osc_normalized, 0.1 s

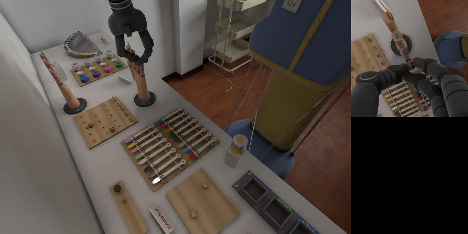R 665 -243 1020, -13 -11 -98, -92 38 8, 0, tips 0 -11 175, 15 15 178, -15 -2 173. Base. Camera 853 332 1365, -32 -58 -75, -85 53 -5

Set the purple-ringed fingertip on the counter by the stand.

[-0.002, -0.006, -0.018, 0.002, -0.002, 0.033, 1.00, 0.000, 0.000, 0.000, 0.000, 0.000, 0.000, 0.000, 0.000, 0.000, 0.000, 0.000, 0.000]
